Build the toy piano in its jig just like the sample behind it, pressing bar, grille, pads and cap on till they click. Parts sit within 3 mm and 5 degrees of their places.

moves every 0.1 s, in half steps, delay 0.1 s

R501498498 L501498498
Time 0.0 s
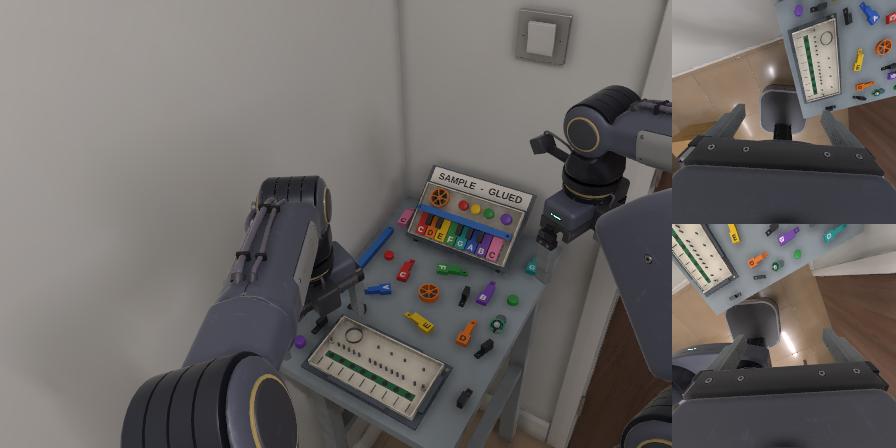C543 R563662392500600500583500556110e607587330 L472665369500600500583500556110e467588293

B499499503
B498496511
B496491522
B494486533
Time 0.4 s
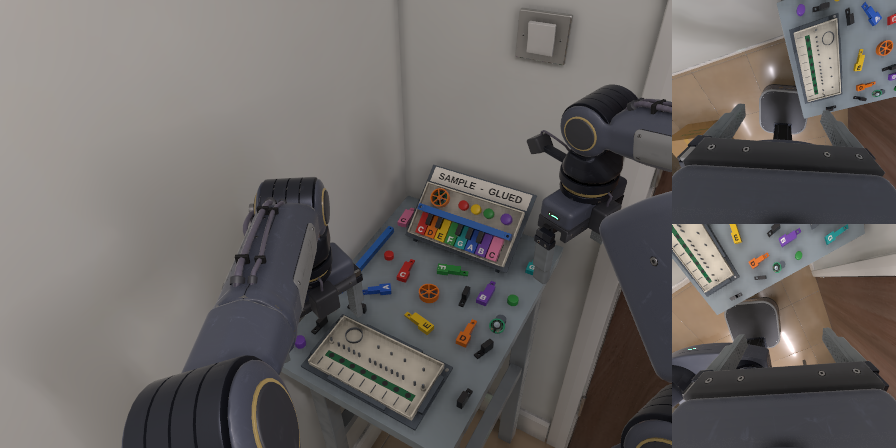C543 R561662393500600500582500557110e607587330 L471664368500600500582500558110e467588292

B492482544
B490479553
B488475563
B488472569
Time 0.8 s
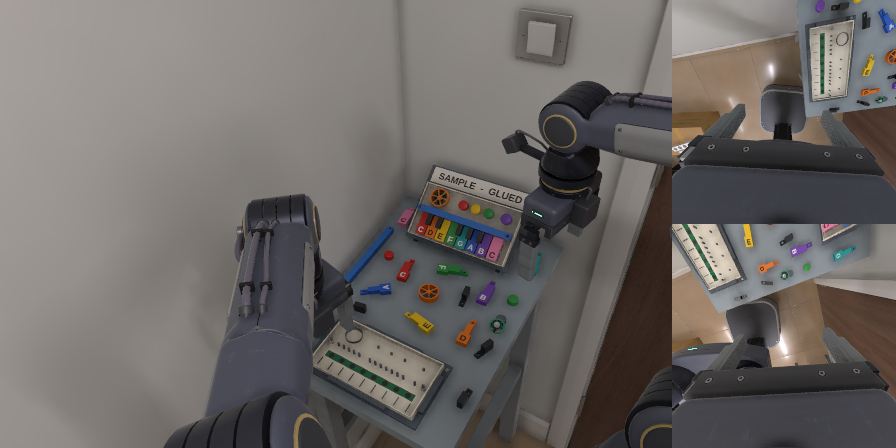C543 R555662396500600500573500568110e608587339 L469664360500600500573500568110e474588285

B487470575
B486468579
B486467581
B486465585
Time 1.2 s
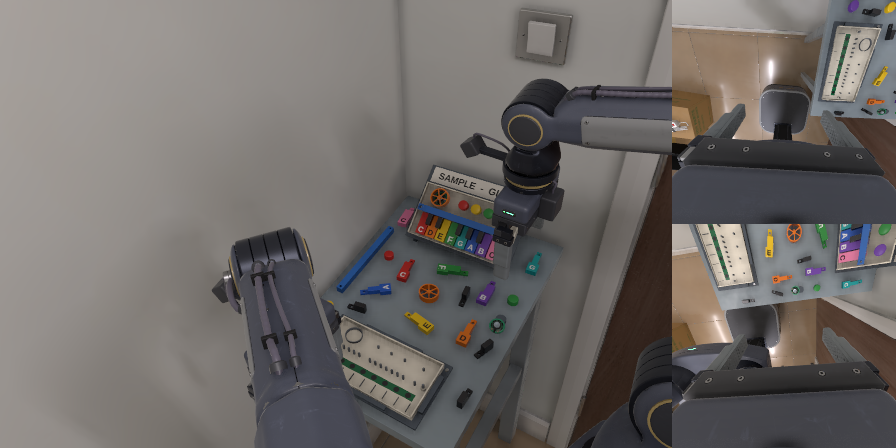C543 R544662399500600500557500582110e608587355 L468665345500600500557500582110e488588273

B486467582
L500500497 B486467582
B487470575
B488472570
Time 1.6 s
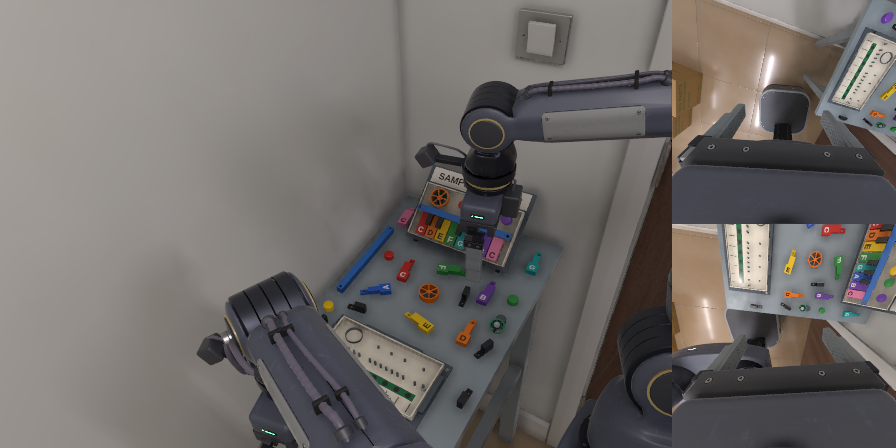C543 R531662400500600500536500593110e603587372 L470664329500600500536500593110e507588264

B489474565
B490478555
B491481548
B493485536
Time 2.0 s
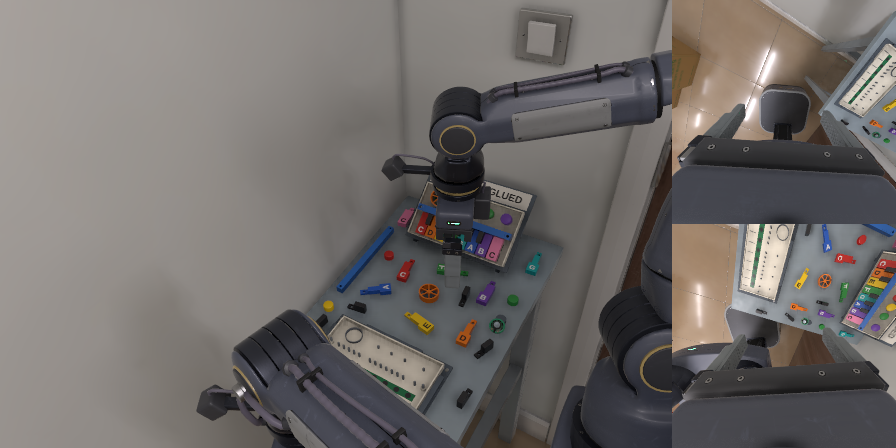C543 R521662399500600500519500598110e597587385 L473665318500600500519500598110e522588261

B495489526
B497495514
hold
R502498495
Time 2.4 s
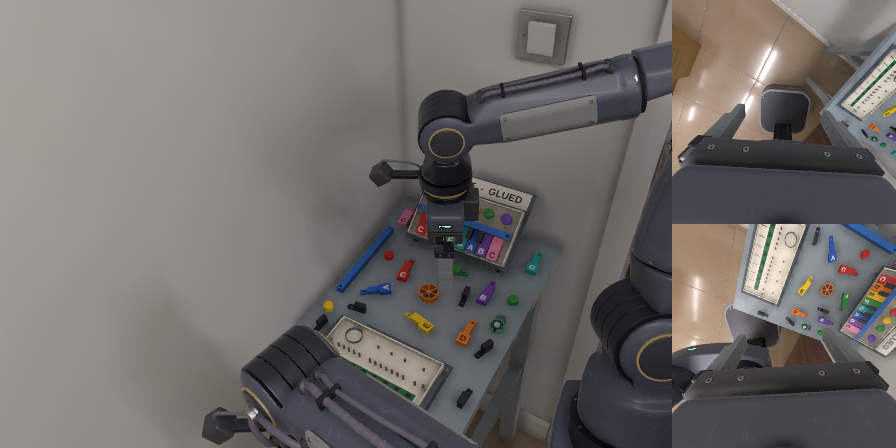C543 R518662398500600500512500599110e594587390 L475665314500600500512500599110e529588260

hold
hold
R502494499500500500460
R502490499500500500460
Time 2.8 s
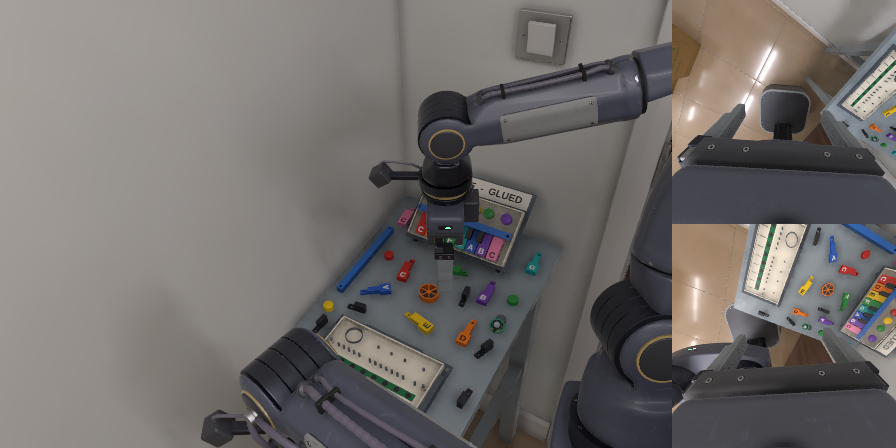C543 R518662397500600500512500599110e594587389 L475665314500600500512500599110e529588260

R501488502500498500460
R500490509500492500500
R495494536500478500460
R489500565500460500460
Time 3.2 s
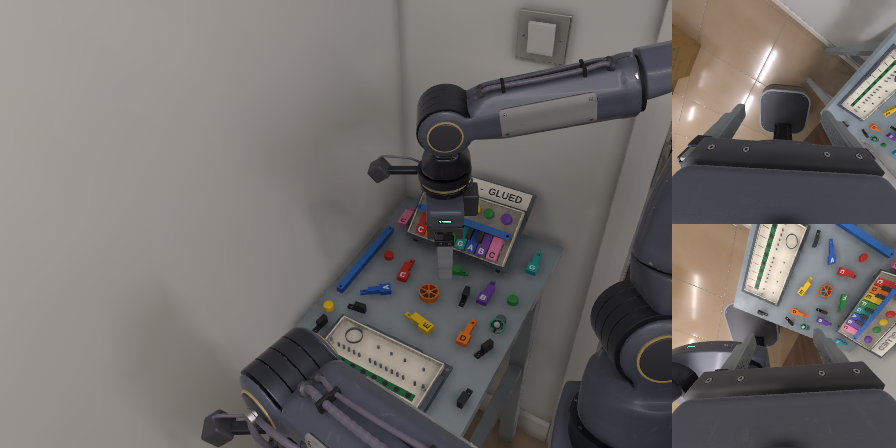C543 R517660400500600500505500600070e593586389 L475665314500600500512500599110e529588260

R480516596500440500460
R477534618501424502460
R474564630501418502469
R475590634501416502500
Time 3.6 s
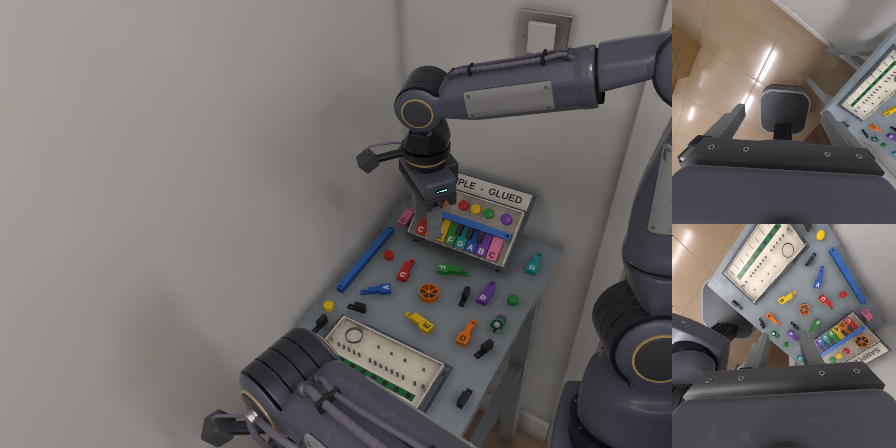C543 R513665420500600499464501593034e584585390 L475665314500600500512500599110e529588260

R474614632503416501500
R475628627503420501500
R481634600503438501500
R488634572501456502500
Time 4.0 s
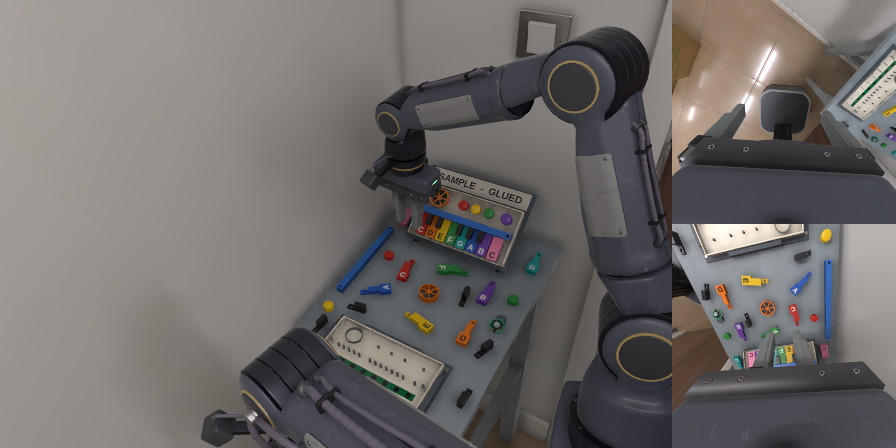C543 R507689446501600499419501559025e560590397 L475665314500600500512500599110e529588260

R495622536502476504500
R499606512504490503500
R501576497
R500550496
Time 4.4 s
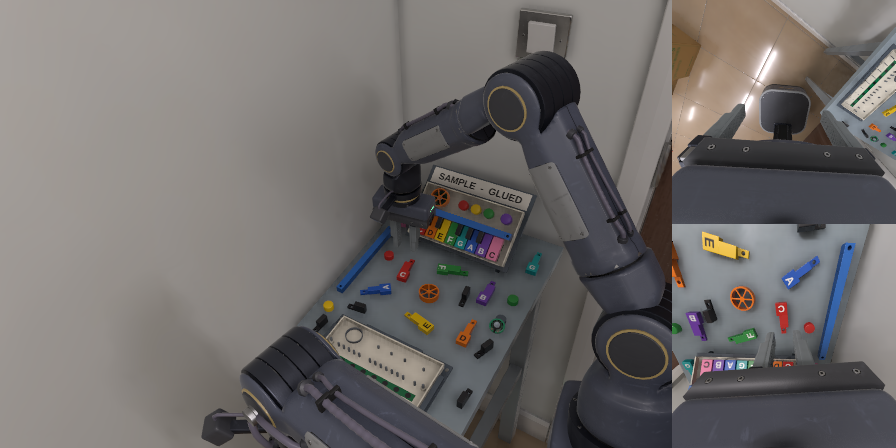C543 R506713453500600500411500546025e546602408 L475665314500600500513500599110e529588260

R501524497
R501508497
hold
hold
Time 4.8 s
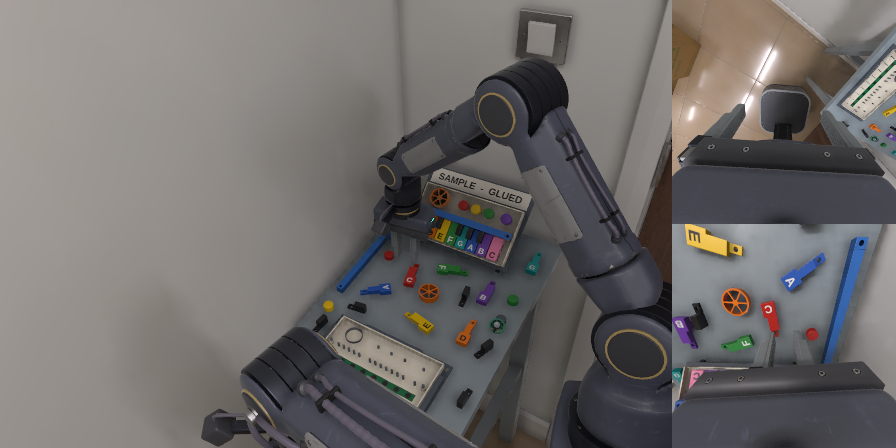C543 R506718453500600500411500546025e544605410 L475665314500600500512500599110e529588260

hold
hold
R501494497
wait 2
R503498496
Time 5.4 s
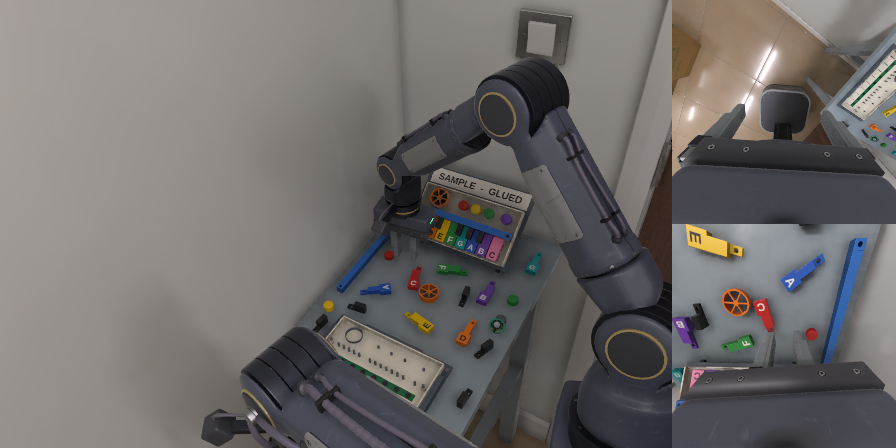C543 R506717453500600500411500546025e544605410 L475665314500600500512500599110e529588260

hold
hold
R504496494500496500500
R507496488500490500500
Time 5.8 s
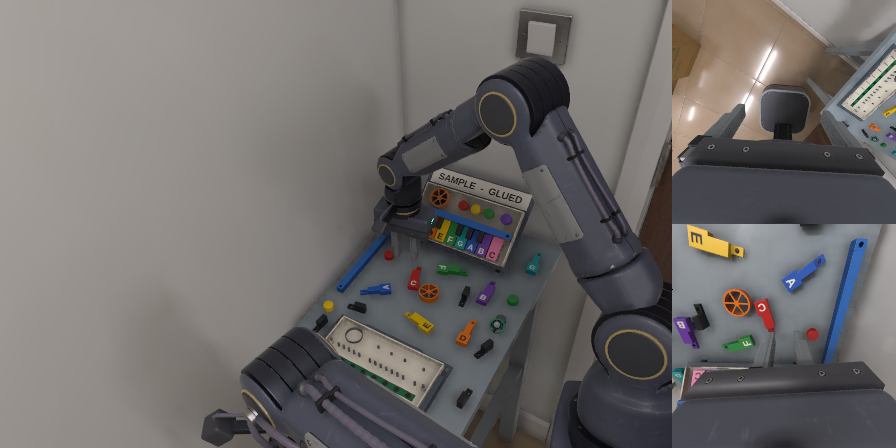C543 R506717453500600500411500546025e544605410 L475665314500600500512500599110e529588260

R514496478500482500500
R519498471498478501500
R518500473498482501500
R514502482500488500500
